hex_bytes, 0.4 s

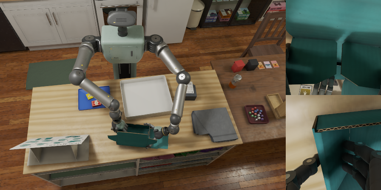R -99 1531 554, 11 98 -18, 99 -13 -8, 33, tips 0 -28 145, 23 25 146, 0 23 146, -23 22 146. L 96 1545 532, -75 66 2, -2 1 -100, 126, tips 0 90 135, 23 -75 145, 0 -81 141, -23 -82 141. Base. Camera 1584, 4 87 49, 100 -4 0

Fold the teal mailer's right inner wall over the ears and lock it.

86B7AA8488EF7BB7D6E308008347F28007E17FD8007EC8018007DE7F4800800800800800800000800800800800800800800800800800800800800800800
